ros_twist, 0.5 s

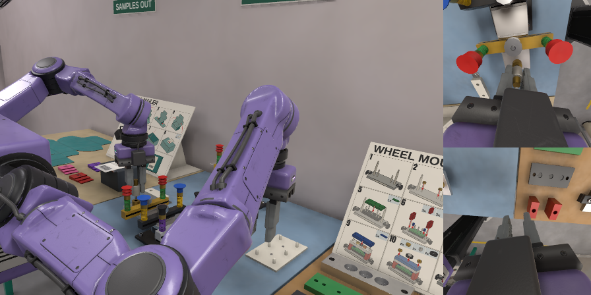R 370 -446 172, 0 0 -100, 30 -95 0, 25. L 387 -10 109, 0 0 -100, -96 29 0, 20. Base. Camera -80 -779 477, 69 67 -27, 70 -71 4

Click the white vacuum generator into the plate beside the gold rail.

right_twist: {linear: {x: 0.000, y: 0.000, z: 0.000}, angular: {x: 0.00, y: 0.00, z: 0.00}}
right_gripper: {position: 0.025}
left_twist: {linear: {x: -0.001, y: -0.001, z: -0.020}, angular: {x: 0.00, y: 0.00, z: 0.00}}
left_gripper: {position: 0.000}
cmd_vel: {linear: {x: 0.000, y: 0.000}, angular: {z: 0.000}}
